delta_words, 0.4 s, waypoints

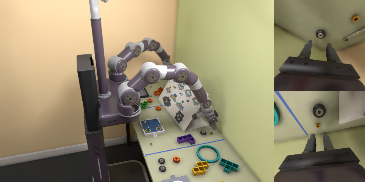R 471 974 1131, 38 92 7, -19 0 98, 27. L 283 973 1819, 27 93 27, -70 0 71, 49. Base. Camera 1040, -1 52 85, 100 2 0

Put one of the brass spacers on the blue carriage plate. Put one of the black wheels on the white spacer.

R left 1 down 46 near 1 tipaway 0 L down 48 away 1 B500500500
